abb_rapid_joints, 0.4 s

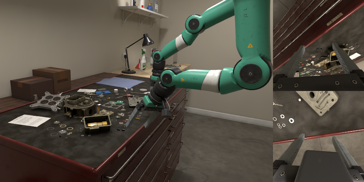R joints -9 53 2 0 -55 9, 430 -128 62, 0 0 -100, 0 -100 0, 80. L joints 3 -20 106 0 -55 -24, 288 216 69, 52 3 -85, 29 93 21, 80. Torso joints 627. Base. Camera -169 815 406, 60 -76 -26, -78 -63 4
T_ROB_R: MoveAbsJ [-9.5,52.9,2.2,0.0,-54.9,9.5], vmax, fine, tool0;
T_ROB_R: g_MoveTo 80.0;
T_ROB_L: MoveAbsJ [3.3,-19.6,105.5,0.0,-54.6,-24.0], vmax, fine, tool0;
T_ROB_L: g_MoveTo 80.0;
Set_torso [627.3];
Set_base [0.0,0.0,0.0];

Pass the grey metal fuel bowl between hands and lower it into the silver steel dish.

T_ROB_R: MoveAbsJ [-9.5,52.9,2.3,0.0,-55.0,9.5], vmax, fine, tool0;
T_ROB_L: MoveAbsJ [8.3,-6.5,95.5,0.1,-54.6,-68.3], vmax, fine, tool0;
